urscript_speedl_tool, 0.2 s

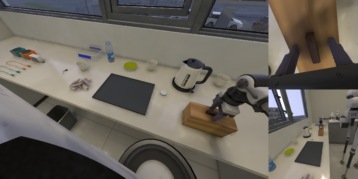R 417 464 238, 1 100 0, -35 1 -94, 60. Base. Camera 600, 0 75 66, 100 0 0

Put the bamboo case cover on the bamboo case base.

speedl(in_tool([-0.002, 0.000, -0.030, 0.00, 0.00, 0.00]), a=5)
rq_move(117)
set_base([0.000, 0.000, 0.00])
